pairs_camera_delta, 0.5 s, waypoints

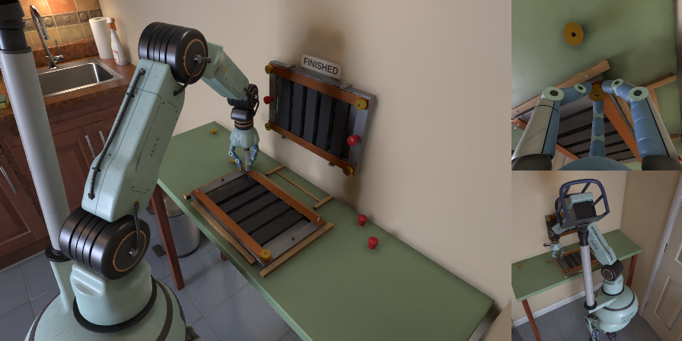R -34 -20 1096, 2 80 60, 94 18 -27, 19, tips 0 -16 146, 16 7 146, -15 12 146. Base. Camera 677, -2 -80 -59

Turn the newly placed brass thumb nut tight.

position x=+0 y=+0 z=+0 rotation rx=+0.1 ry=+2.6 rz=+1.9 grip=-14 thumb thumb_x=+0 thumb_y=+16 thumb_z=-9 index index_x=-28 index_y=-4 index_z=-15 middle middle_x=+20 middle_y=-22 middle_z=-16 | base forward=+0 left=+0 turn_left=+0.0
